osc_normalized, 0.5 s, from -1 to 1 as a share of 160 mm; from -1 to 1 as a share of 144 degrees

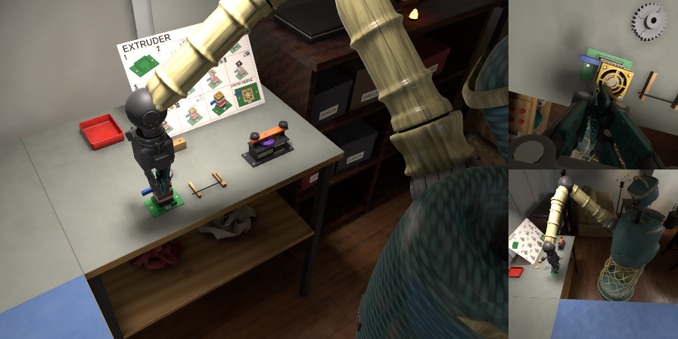R 699 -252 101, 0 0 -100, -66 -75 0, 5. Base. Camera 293 447 895, 17 -71 -68, -97 -26 2

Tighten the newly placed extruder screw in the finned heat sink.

[0.076, 0.034, -0.004, -0.001, 0.001, -0.357, 1.00, 0.000, 0.000, 0.000]
